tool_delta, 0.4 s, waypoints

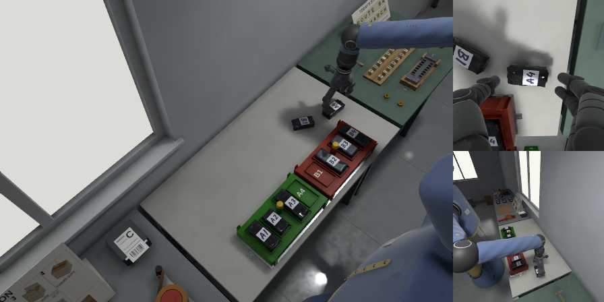R 410 1320 1094, 0 100 0, 75 0 66, 112, tips 0 -68 177, 15 67 178, -15 67 178. Base. Camera 1402, -5 84 54, 100 6 0

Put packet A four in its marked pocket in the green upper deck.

R496497532499501503501t500500500i500500500m500500500 B500500500
